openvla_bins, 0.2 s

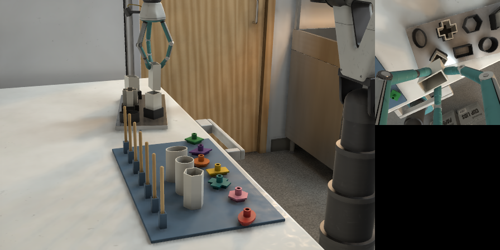R -112 -197 1624, 0 94 34, 65 -26 72, 28, tips 0 -20 199, 17 10 199, -19 11 199. Base. Camera 1425, 0 -94 -34

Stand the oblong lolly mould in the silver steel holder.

125 123 162 128 150 136 19 128 128 128 128 128 128 128 127 128 128 128 128
